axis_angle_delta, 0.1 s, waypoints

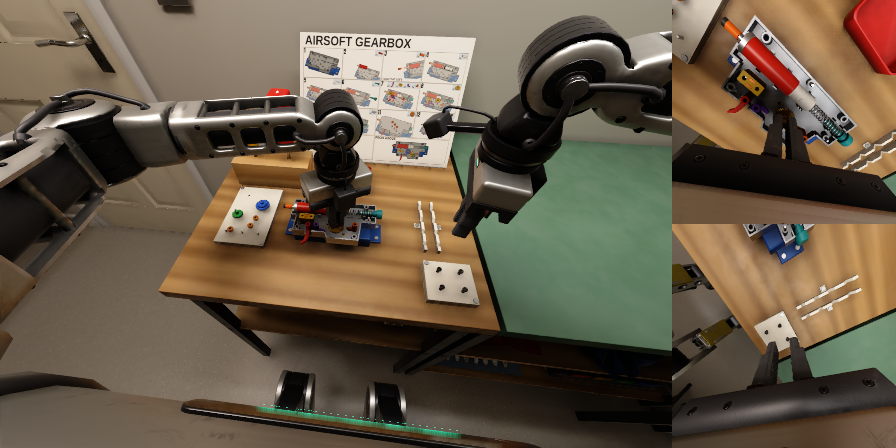R 360 -160 152, 0 0 -100, 96 -27 0, 18. L 414 39 65, 0 0 -100, 49 -87 -1, 6. Base. Head 6 52. Camera 115 8 438, 61 6 -79, 11 -99 0

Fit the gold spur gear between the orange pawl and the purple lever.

right position: 0.0 0.0 0.0; rotation: -0.44 0.47 0.77 0.2
left position: 0.0 0.0 -0.4; rotation: -0.97 -0.25 0.02 0.5; gripper: 0.0
base: 0.0 0.0 0.0
head: -0.6 0.0
